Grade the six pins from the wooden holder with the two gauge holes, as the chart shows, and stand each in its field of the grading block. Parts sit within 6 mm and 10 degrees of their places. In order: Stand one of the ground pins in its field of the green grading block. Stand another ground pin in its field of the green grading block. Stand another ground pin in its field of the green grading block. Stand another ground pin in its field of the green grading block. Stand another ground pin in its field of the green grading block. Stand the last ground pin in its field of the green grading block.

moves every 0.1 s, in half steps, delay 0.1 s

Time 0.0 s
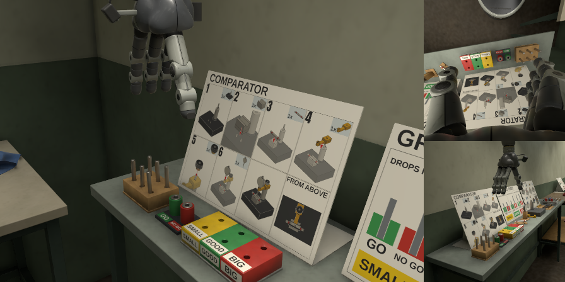C521 R481544428500600500456500590152t500408676i530590678m500590678r470590678e389466393

hold
Ri500503499r500503499
Ri500513494r500513494
Ri500520490r500520490
Ri500528482r500528482
Ri500522485r500522485
Ri500515489r500515489
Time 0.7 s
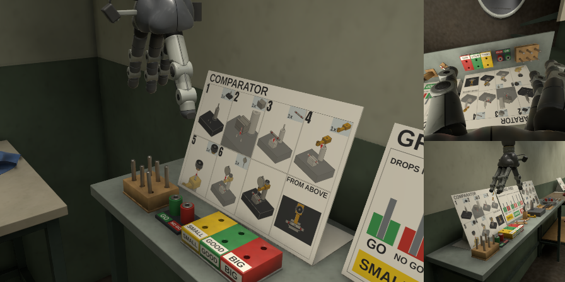C521 R481544428500600500456500590152t500407676i530620661m500590678r470620661e389466393

Ri500508494r500508494
hold
Rt500501500m500499500
R497510506500496500500t500509500m500491500
R491524517502488500500t500512500m500488500
R485540532502478502500t500511500m500489500
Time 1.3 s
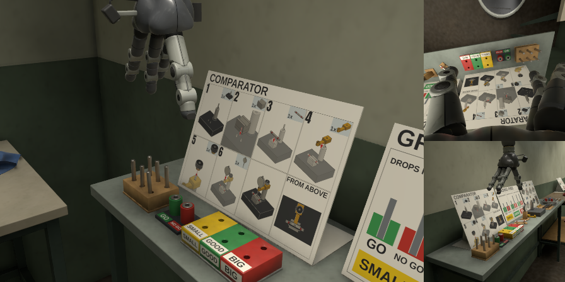C521 R480547430500600501452500588144t500414677i530624658m500582679r470624658e389466393

R482556542502472502500t500509499m500490499
R479566547502468500500t500508499m500489499
R479566549504466501500t500507500m500489500
R477564549504466503500t500507500m500488500
R477566549504466503500t500507500m500488500
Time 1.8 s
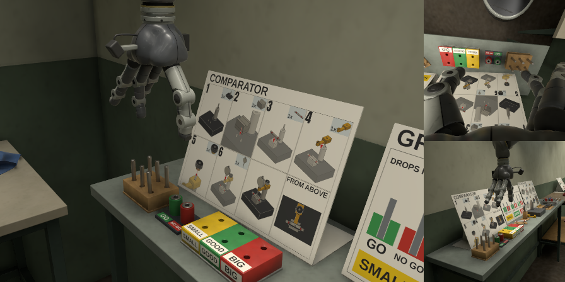C521 R475562441498600502430497571119t500425676i530624658m500567678r470624658e393467396

R479568549504466503500t500508500m500488500
R479566549504466503500t500508500m500488500
R479562547504468503500t500508500m500488500
R480558543502470502500t500509500m500488500
R483548534502478502500t500509500m500488500
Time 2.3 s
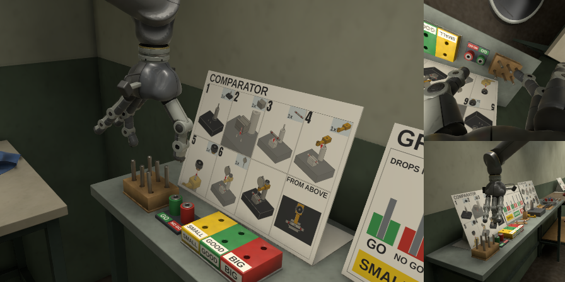C521 R468581455494600502411493545091t500435676i530624658m500550678r470624658e402471401

R488532525502484500500t500510500m500488500
R494516513t500510500m500488500
R497504504502498500500t500510500m500488500
Rt500511500m500494500
R502500498t500511500m500495500
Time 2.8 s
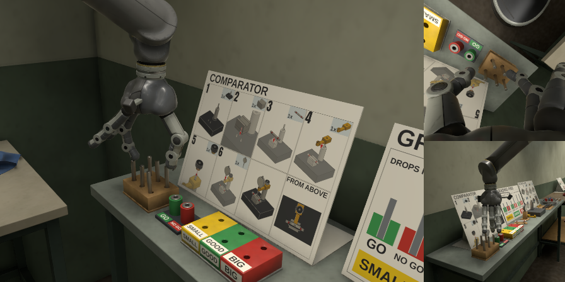C521 R466587460493600503407492535061t500448676i530624658m500532678r470624658e404472402

Rt500512500m500496500
Rt500512500
Rt500513499
Rt500503499m500495499
Rt500510497i500498501m500484495r500498501
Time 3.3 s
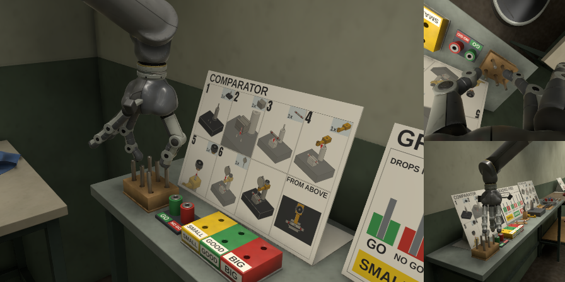C521 R466587459493600503407492535040t500465676i530624658m500528678r470624658e404472402

Rt500502500i500501499m500498500r500501499
Rt500510498i500499501m500490497r500499501
R498508500500500498500t500503501i500504496m500504503r500504496
R493520503501500494500t500503501i500504496r500504496
R492530503501500494500t500502501
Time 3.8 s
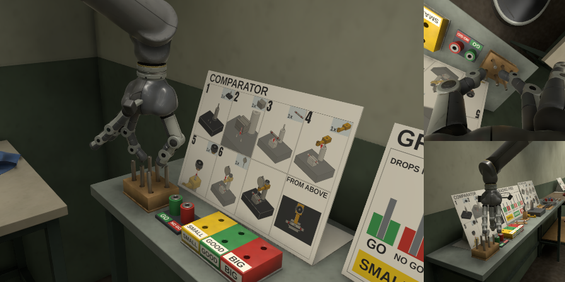C521 R466589460494600503407493535024t500472675i530621660m500519677r470621660e404472402

R492536503501500496500t500503501
R496536501t500504500m500495500
R500526500t500505500
R500512500t500505500m500494500
R498504500t500505500m500494500
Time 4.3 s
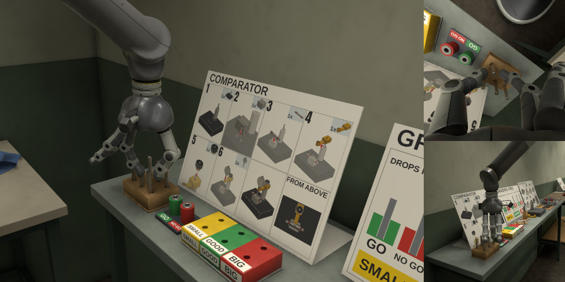C521 R465597460496600503407495535018t500476676i530621661m500518678r470621661e406473403

Rt500505500m500495500
Rt500505500m500494500
Rt500505500m500494500
Rt500505500m500494500
Rt500501499m500496498
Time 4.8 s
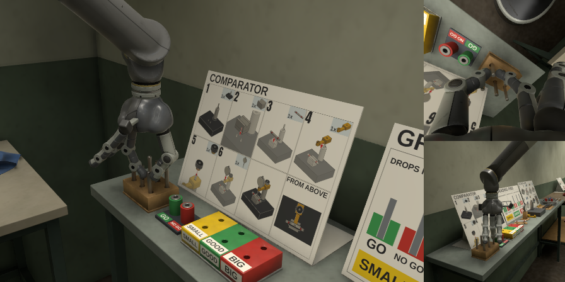C521 R465597460496600503407495535006t500482676i530621661m500511679r470621661e406473403

Rt500504498i500502498m500492496r500502499
Rt500507497i500497502m500488494r500497502
Ri500493505r500493505
Rt500508497i500493505m500488495r500492506
Ri500496503r500492506
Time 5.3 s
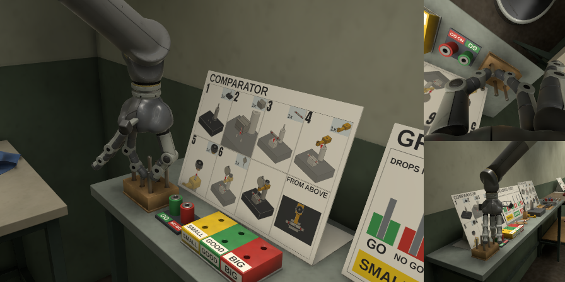C521 R465597460496600503407495535005t500482676i530610669m500510678r470615664e406473403

Ri500499501r500492505
R500488500r500492505
R500470500i500501499r500492505
R502448498r500492505
R505428497r500492505
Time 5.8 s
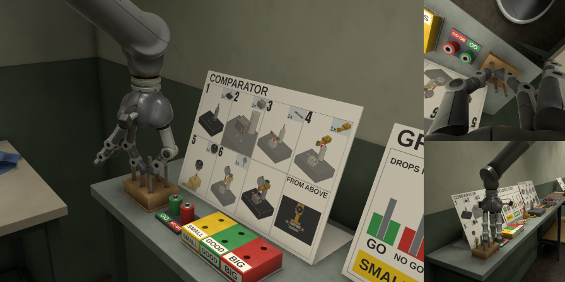C521 R465591460497600503407496535004t500482676i530608670m500510678r470604672e403471402

R520430489i500497502r500494503
R540446476499500504500
R555470468499500506500
R562490465499500506500r500498501
R551498469i500500499r500497501
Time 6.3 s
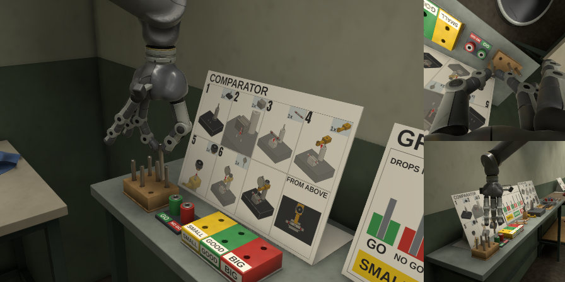C521 R478578453493600503407492535004t500482676i530605672m500510678r470597675e405472400

R535500479499500504500
R520500489i500499500
R507502495500500500500i500495503
Ri500493504
hold
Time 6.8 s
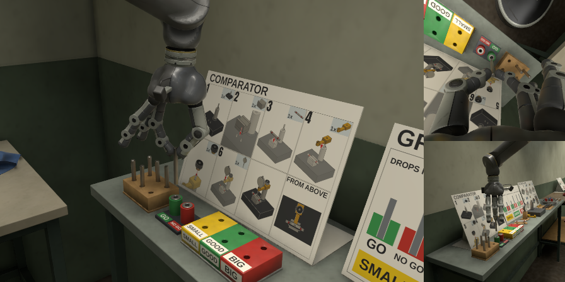C521 R481578450492600503407491535004t500482676i530600675m500510678r470595676e409473399

Ri500498501
Ri500499500
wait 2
R498518502500500498500i500497501
R496536501501500496500
R496540501
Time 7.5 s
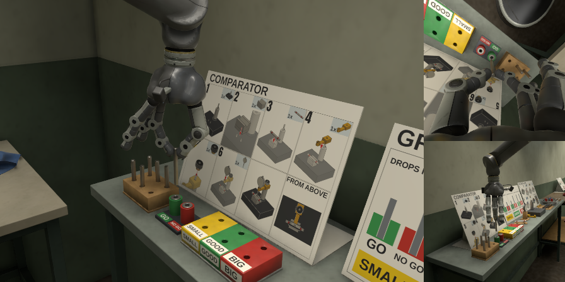C521 R481583450493600503407492535004t500482676i530596676m500510678r470595676e409474399

R500532500
R500524500
R500516500
R500508500
hold
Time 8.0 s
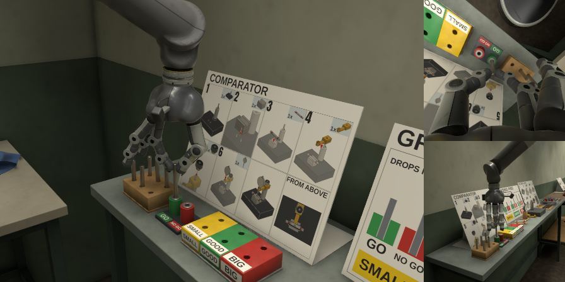C521 R481589451494600503407493535004t500482676i530595676m500510678r470595676e411475400

hold
hold
R498508500
R498516500
R500518500
hold
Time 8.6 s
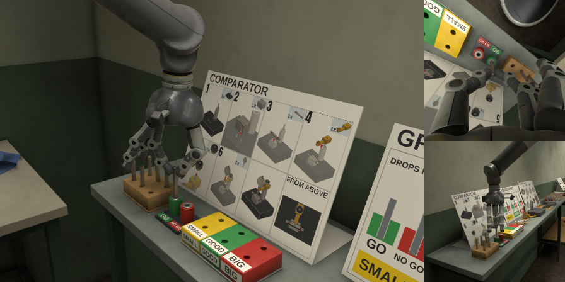C521 R481592451494600503407493535004t500482676i530595676m500510678r470595676e412475400

R500486500
R500462498
R508452489
R517458478
R530482464
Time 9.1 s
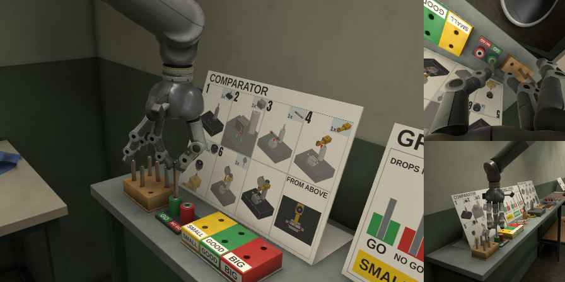C521 R482583448494600504407493535004t500482676i530595676m500510678r470595676e410474399

R535504457
R524520471
R510526489
R500524500
R498518500
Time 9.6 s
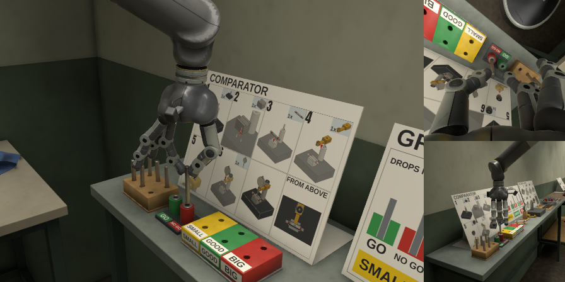C521 R488587442493600503407493535004t500482676i530595676m500510678r470595676e414476397

hold
R500502500
hold
hold
R500508500
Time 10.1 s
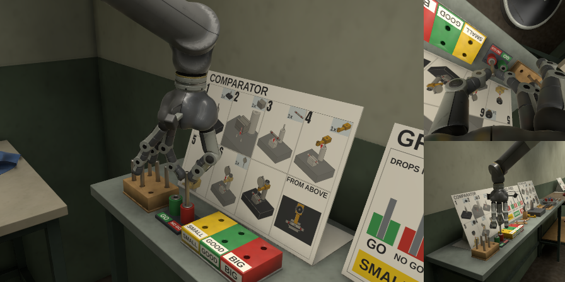C521 R488589442494600504407493535004t500482676i530595676m500510678r470595676e414476397

R500516500
R500518500
R500510500
R500488500
R500466500
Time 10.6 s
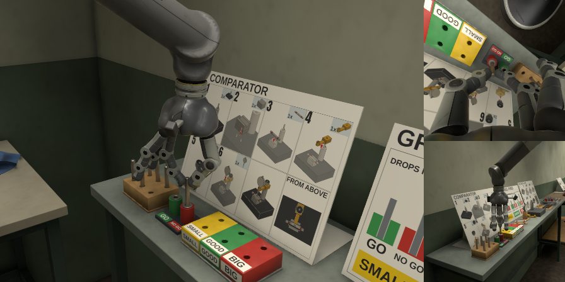C521 R488590442494600503407493535004t500482676i530595676m500510678r470595676e415476398

R505454495
R518454488
R542468476
R562484463
R567500459
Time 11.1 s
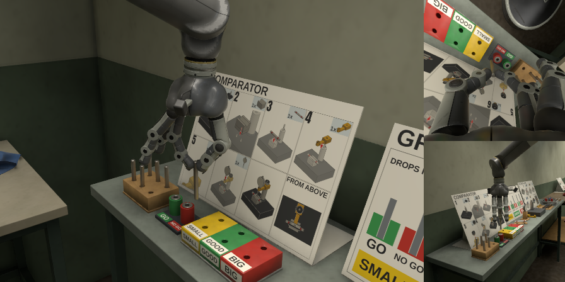C521 R496581437494600504407493535004t500482676i530595676m500510678r470595676e416477396

R560510462
R538518475
R518520490
R505512497
hold
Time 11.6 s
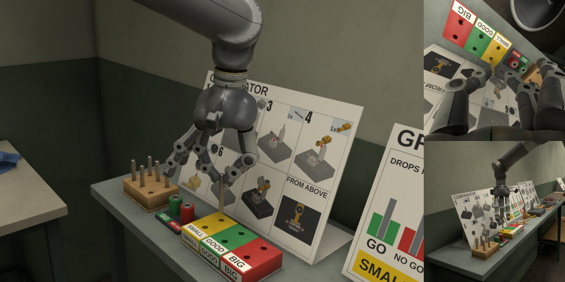C521 R505585431493600503407492535004t500482676i530595676m500510678r470595676e424482395

hold
hold
R500500502
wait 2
R502514500502500502500
R502528500
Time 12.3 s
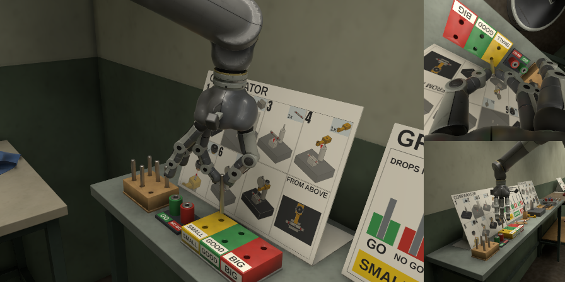C521 R505586431493600504407492535004t500482676i530595676m500510678r470595676e424482395

R502536498502500502500
R500536500t500506498m500491497
R500536500t500502499m500497499
R500536500t500499500m500501500
R500522500t500498500m500502500
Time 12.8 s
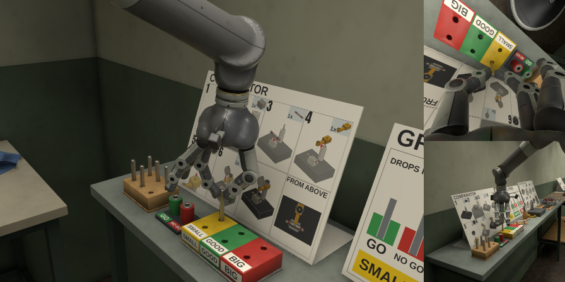C521 R506596431492600505407491535006t500482676i530595676m500511679r470595676e428485395

Rt500496500m500503499
Rt500495500m500504500
Rt500492500i500514492m500510500r500514492
Rt500495500i500517491m500509500r500517491
Rt500498500i500517490r500517490
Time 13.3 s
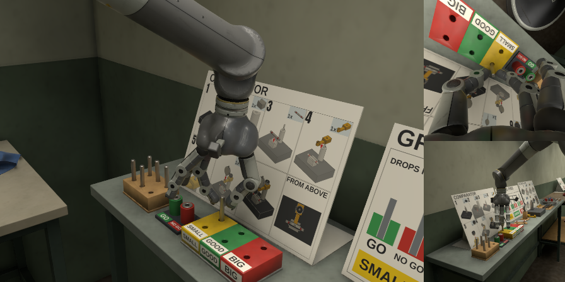C521 R506597431492600505407491535019t500476676i530601673m500518678r470600673e429486395

Ri500515490r500515490
R500486500i500514490r500514490
R498462500
R486450516i500506495r500507495
R466454539498500500500
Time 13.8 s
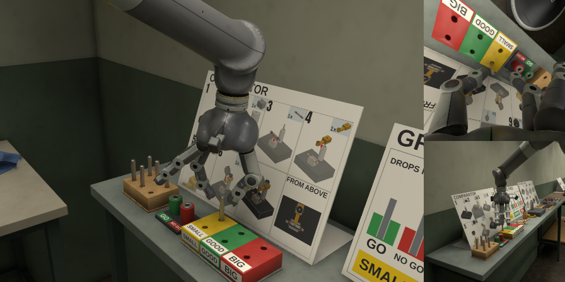C521 R505592432492600505407491535024t500475676i530623659m500522678r470623659e425483395

R449472561i500502498
R434490575i500501499
R430498581r500501499
R430500581498500500500
R432502579
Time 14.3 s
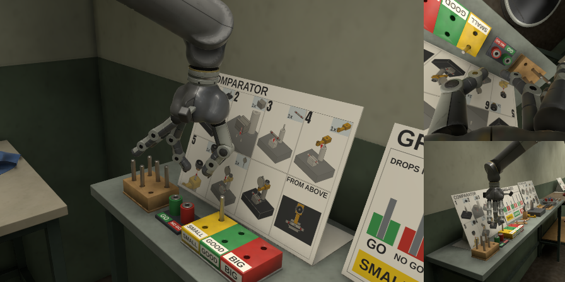C521 R487587453493600503407492535024t500475676i530624657m500522678r470623658e416478401

R434502575r500502498
R447502559
R464502539
R483500522500500500500
hold
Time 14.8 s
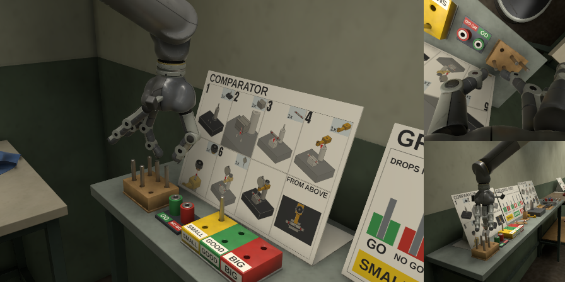C521 R475587466493600503407492535024t500475676i530624657m500522678r470623659e412476406

hold
hold
R500500500
hold
hold
hold
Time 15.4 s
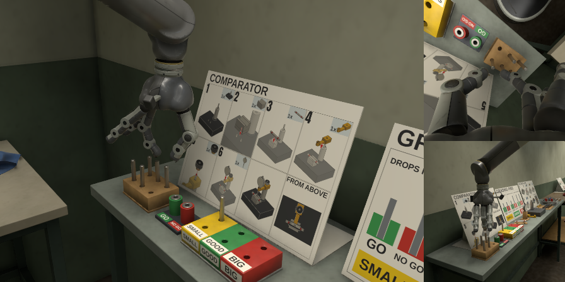C521 R474587467493600503407492535024t500475676i530624657m500522678r470623659e412476406

R500512502498500500500
R499526504496500499500
R499536504496500499500
R500538502t500504500m500496500r500502498
R500530500t500505500m500495500
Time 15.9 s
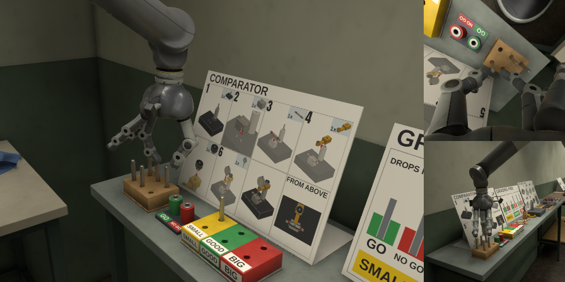C521 R474595468493600500407493536022t500476676i530624657m500521678r470622659e415479408

R500520500t500505500m500495500
R500510500t500505500m500495500
Rt500505500m500495500
Rt500505500m500495500
Rt500505500m500495500
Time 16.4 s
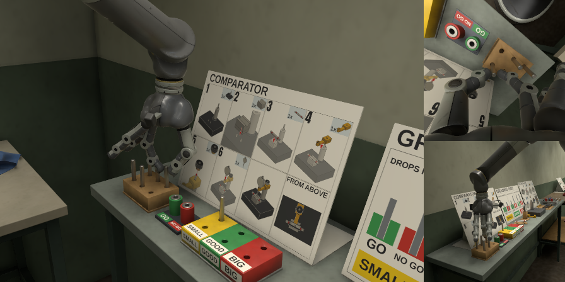C521 R474597468493600500407493536008t500483676i530624657m500514678r470622660e416479409

Rt500505500m500495500
R500500500t500502499m500496498
Rt500504498i500495504m500492496r500500499
Rt500507497i500493506m500487494r500495504
Rt500507497i500493506m500488495r500492506
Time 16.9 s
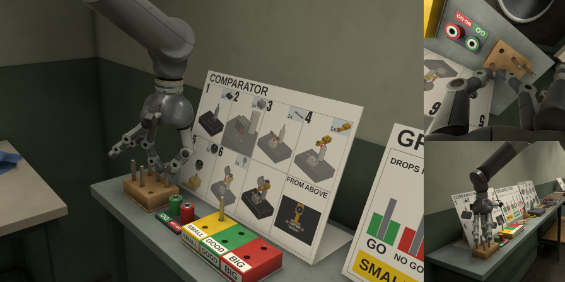C521 R474597468493600500407494536005t500484676i530621660m500513678r470618663e416479409

Rt500508497i500492506m500488495r500493505
Ri500492506r500495503
Ri500492506r500499501
R500496500i500492505
R500482500i500492505r500503498
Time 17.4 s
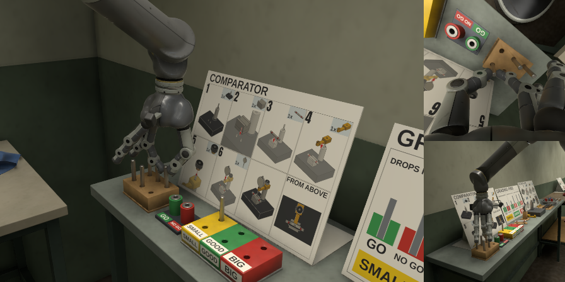C521 R474597468493600500407494536005t500484676i530608669m500512678r470607671e416479409

R500462500i500492505
R501440496i500492505
R503426490
R510436471
R519454450502500502500
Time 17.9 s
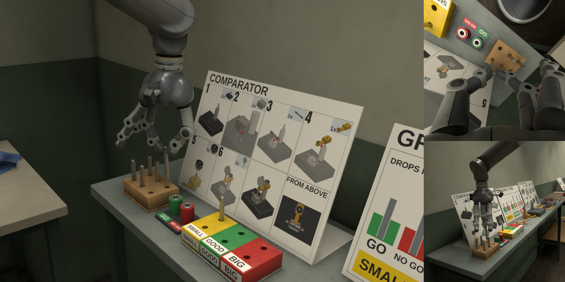C521 R475581465494600501407494535005t500484676i530600675m500512678r470606672e410475405

R525478439504500503500
R525492439504500503500
R519500452
R513500469
R504500486500500500500
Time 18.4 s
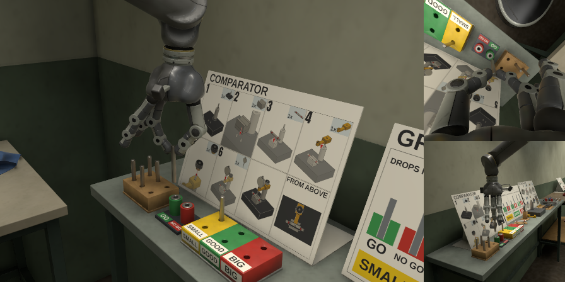C521 R481579451492600503407491535005t500484676i530599675m500512678r470606672e409474399

R501500496
hold
hold
hold
R502518500
R504536501e512508512
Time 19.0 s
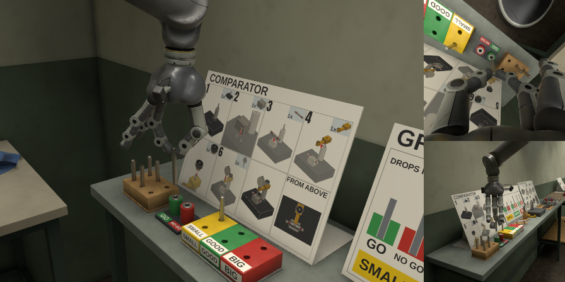C521 R481580451492600503407492535005t500484676i530599675m500512678r470606672e410474399

R502540500
R500532500
R498522500500500500500
R500516500
R500510500
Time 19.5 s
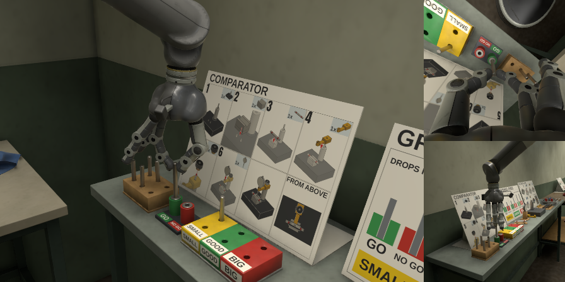C521 R482589451492600503407491535005t500484676i530599675m500512678r470606672e413476401

hold
hold
hold
hold
R500508500
R500516500
